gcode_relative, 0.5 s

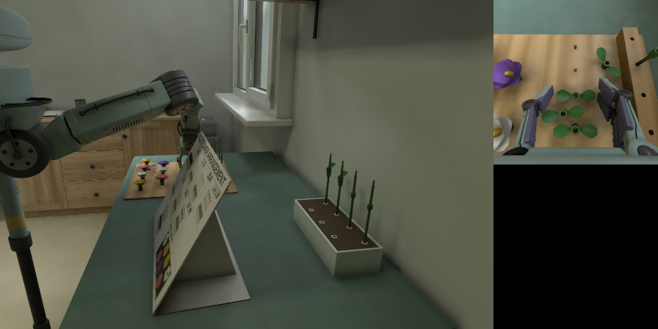R 608 546 39, 1 58 -82, 100 -1 0, 76. Base. Camera 565 -778 465, 20 93 -31, 98 -21 2

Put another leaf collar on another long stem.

G91 G1 X0.0 Y0.0 Z0.0 A0.0 B0.0 C0.0 S62.1
